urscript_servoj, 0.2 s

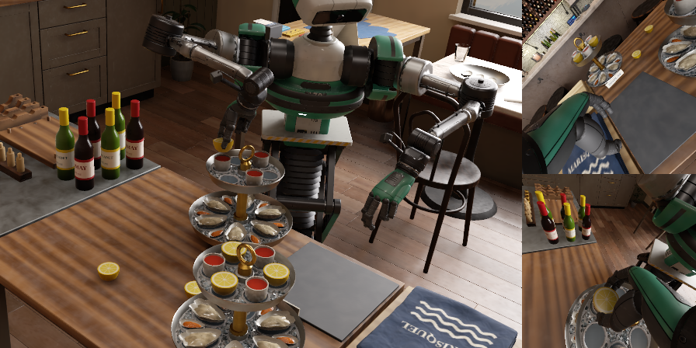R joints 125 54 -116 117 -60 110 61, 330 -256 302, 20 -26 -95, -98 -9 -18, 44, tips 15 16 124, 24 76 125, 6 74 125, -10 43 56, -22 42 51. L joints 95 52 -98 95 96 -48 -9, 541 143 220, -1 1 -100, -65 76 1, 50, tips 15 -14 125, 24 -79 125, 6 -79 125, -10 -40 66, -21 -39 60. Torso joints 322. Base. Camera 1949 -236 1061, -88 5 -46, 0 100 9
servoj([2.1802, 0.9434, -2.0239, 2.0434, -1.0398, 1.9165, 1.0574]) # right
rq_move(138) # right
set_thumb([0.015, 0.016, 0.124]) # right
set_index([0.024, 0.076, 0.125]) # right
set_middle([0.006, 0.074, 0.125]) # right
set_ring([-0.010, 0.043, 0.056]) # right
set_little([-0.022, 0.042, 0.051]) # right
servoj([1.6651, 0.9066, -1.7039, 1.6612, 1.6797, -0.8377, -0.1491]) # left
rq_move(121) # left
set_thumb([0.015, -0.014, 0.125]) # left
set_index([0.024, -0.079, 0.125]) # left
set_middle([0.006, -0.079, 0.125]) # left
set_ring([-0.010, -0.040, 0.066]) # left
set_little([-0.021, -0.039, 0.060]) # left
set_torso([0.322])
set_base([0.000, 0.000, 0.0000])

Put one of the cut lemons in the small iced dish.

servoj([2.1374, 0.8661, -2.0327, 2.0359, -0.8624, 1.8843, 1.2948]) # right
rq_move(177) # right
set_thumb([0.016, 0.025, 0.123]) # right
set_index([0.023, 0.071, 0.124]) # right
set_middle([0.006, 0.069, 0.124]) # right
set_little([-0.021, 0.041, 0.052]) # right
rq_move(120) # left
set_thumb([0.015, -0.014, 0.124]) # left
set_index([0.024, -0.079, 0.126]) # left
set_ring([-0.010, -0.040, 0.065]) # left
set_base([0.000, 0.000, 0.0003])
